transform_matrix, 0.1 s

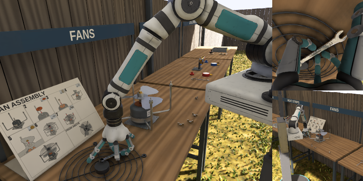R 349 510 12, 0 0 -100, -99 -11 0, 24, tips 0 -20 132, 112 -37 129, 11 16 132, -12 16 132, -112 -37 130. Base. Camera -227 779 526, 78 -51 -35, -57 -82 -6
matrix: 0.114 -0.993 -0.004 0.349 -0.993 -0.114 0.000 0.510 0.000 0.004 -1.000 0.012; gripper: 0.024; thumb: 0.000 -0.020 0.132; index: 0.112 -0.037 0.129; middle: 0.011 0.016 0.132; ring: -0.012 0.016 0.132; little: -0.112 -0.037 0.130
base: 0.000 0.000 0.000

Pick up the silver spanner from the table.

gripper: 0.018; thumb: 0.000 -0.015 0.132; index: 0.112 -0.036 0.130; middle: 0.009 0.012 0.132; ring: -0.009 0.012 0.132; little: -0.113 -0.037 0.129
